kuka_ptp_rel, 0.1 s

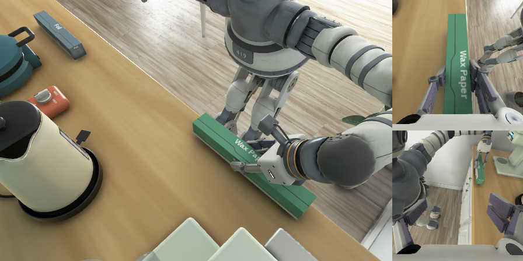R joints 147 62 104 111 -30 -76 147, 284 -100 1133, -2 79 -61, 99 11 11, 120. L joints -41 112 -105 81 137 91 -73, 425 306 954, 1 -65 -76, -100 -1 -1, 44. Torso joints 385. Camera 675 460 1449, -36 -47 -81, -74 68 -6

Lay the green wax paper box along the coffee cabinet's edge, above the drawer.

L: PTP_REL {A1 -0.32, A2 -0.20, A3 -0.09, A4 0.28, A5 -0.10, A6 -0.37, A7 -0.22}
L: GRIP(42.2)
